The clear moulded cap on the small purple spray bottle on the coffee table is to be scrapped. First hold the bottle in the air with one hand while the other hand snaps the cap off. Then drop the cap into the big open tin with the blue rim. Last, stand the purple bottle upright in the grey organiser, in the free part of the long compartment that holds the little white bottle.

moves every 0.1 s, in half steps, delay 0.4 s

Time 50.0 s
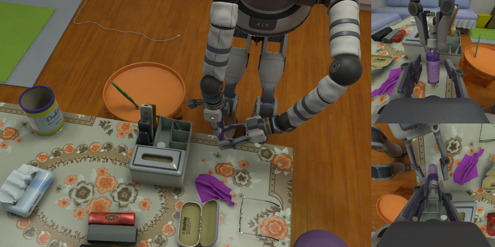C552 R529759444514599505477509403020e528641471 L535773445407536499499500600067e617691445

hold
R492496500501498502500 L508498500
R479490500500498506500 L523496500
R456482505499498511500 L550490500
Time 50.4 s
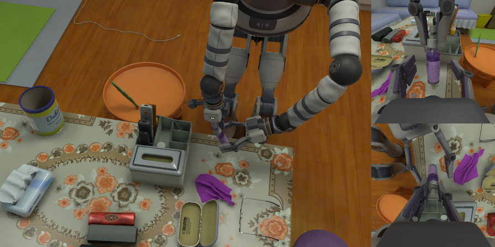C552 R529759444514599505477509403020e528642471 L535773445407536499499500600080e617691445

R430478516501496516500 L577486500
R411480530500496521500e493478510 L592480502
R398486544499496525500e488478510 L597482503500500500500
R395492555500496527500e485482506 L582484501
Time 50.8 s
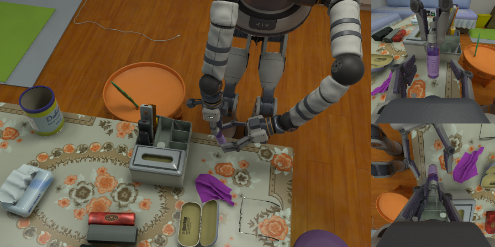C552 R526758444511599505478508403020e529641471 L538772445407536499499500600080e618690445

R394496560500494527500 L552490499
R400498558501494527500 L527496500
R406498556501494525500
R425498545502496520500
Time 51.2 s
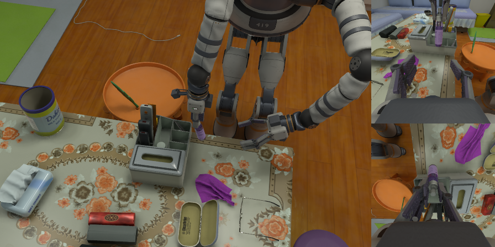C552 R509754451497600504479504402020e527637473 L555769445407537498498501600080e630685444

R447498532500498515500
R468500518
R484500511501500504500
R493500504501500502500
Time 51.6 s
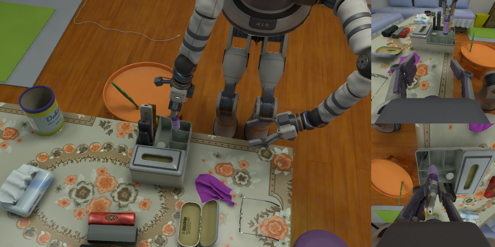C552 R490754462481598504483500401020e523635473 L560768445407536498498500600080e634683444

hold
hold
hold
R498508501
